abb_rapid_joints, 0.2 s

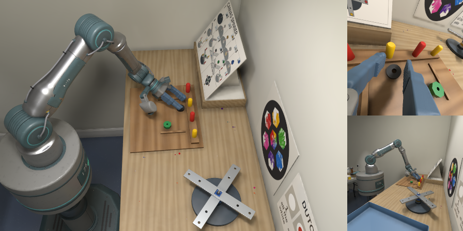R joints -47 53 105 -93 53 -32, 579 298 49, 76 -35 -54, -37 -93 9, 46. Torso joints 263. Base. Camera 547 -657 1260, 0 60 -80, 100 0 0
MoveAbsJ [-46.9,53.3,105.0,-93.1,53.0,-31.8], vmax, fine, tool0;
g_MoveTo 46.5;
Set_torso [262.7];
Set_base [0.0,0.0,0.0];

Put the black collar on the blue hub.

MoveAbsJ [-46.9,53.2,105.1,-93.1,52.9,-31.7], vmax, fine, tool0;
